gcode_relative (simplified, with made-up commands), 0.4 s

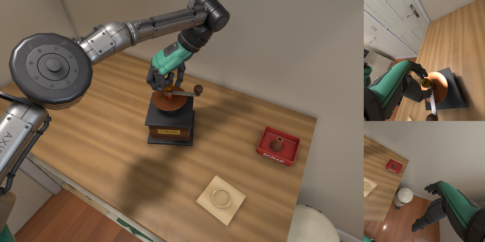R 441 -170 1131, 0 0 -100, 100 0 0, 96, tips 15 -12 123, 21 106 124, 4 106 125, -13 107 122, -28 104 102. L 568 367 1020, 0 0 -100, 81 -59 0, 36, tips 15 -22 125, 24 -72 126, 7 -72 125, -10 -41 66, -21 -39 59. Base. Camera 270 3 1429, 43 46 -78, 70 -71 -3

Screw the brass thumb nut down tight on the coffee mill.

T2 G91 G1 X0.4 Y-0.3 Z-1.3 A0.0 B0.1 C-0.9 S21.5
T2 M100 (thumb) 0.1 -8.0 0.0
T2 M100 (index) -0.4 8.7 0.1
T2 M100 (middle) 0.0 7.7 0.0
